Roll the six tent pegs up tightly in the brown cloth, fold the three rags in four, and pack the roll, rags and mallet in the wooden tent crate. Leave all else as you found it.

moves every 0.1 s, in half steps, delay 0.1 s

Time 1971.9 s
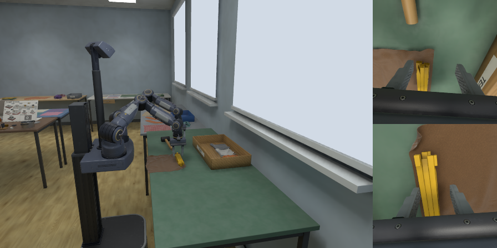C514 R486655630500600500402500479051e418562651 L486645685505597475598500521072e418560735

R489486437 L463508467514500503500
R489486437500500500500 L464506465512500502494
R489486437 L463506467512500502500
R488486441 L467506470512500502500
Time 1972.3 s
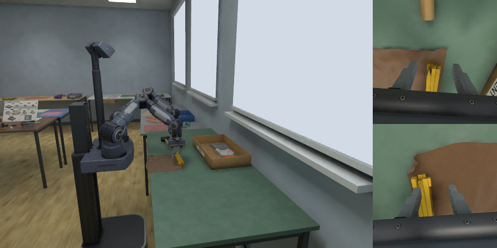C514 R484653617500600500402500479047e421558647 L478647679504599484598500521060e420554730

R493490462 L479504480508500501500
L491500492504500501500
hold
hold
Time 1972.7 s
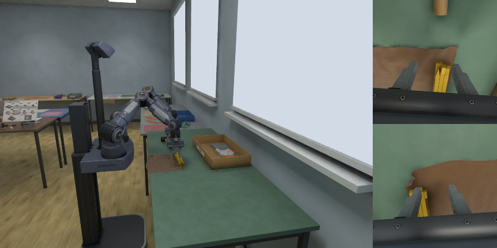C514 R482651609500600500402500479047e423555644 L474648675503600490598499521060e421552726

R498500500
hold
R498500500
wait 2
R477506492500500500497 L474506489502500500496
R456512486500500500495 L451514479504500501492
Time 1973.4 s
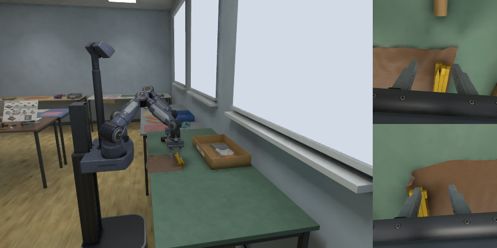C514 R482651609500600500402500479047e423555644 L474648675503600490598500521060e421552726

R444512482 L439516477504500501500
R444512482e481494505 L439516477504500501488e499492492
R446512482e485496505 L441516477506500501500
R448514482500500500497e485494503 L441518477506500503494
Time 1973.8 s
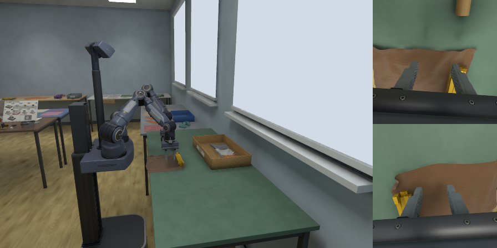C514 R472654606500600500402500480042e419553645 L463652671502600493598499521049e420548724

R449514480 L441518477504500503500
R446512482 L441516477504500501496
R446512482 L441516477504500501500
R446514482500500500497 L441516477504500501497
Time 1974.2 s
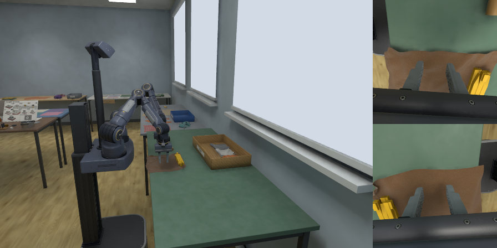C514 R461657602500600500402500480039e416550645 L450656666501600497598500521039e421546720

R450520483 L445520480504502501500
R456526486e506506501 L449526480504502501500
R464534487e518516503 L456538484
R471540491 L463544489
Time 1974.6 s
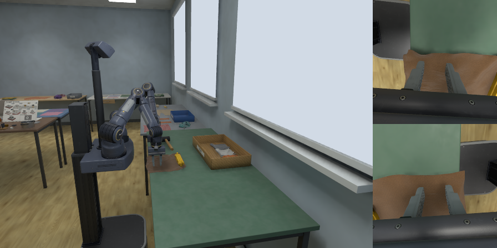C514 R451661599500600500402500480036e416549644 L439660662501600499598500520036e423545714

R483528493 L479530494
R492510497 L492512497
hold
L498498500
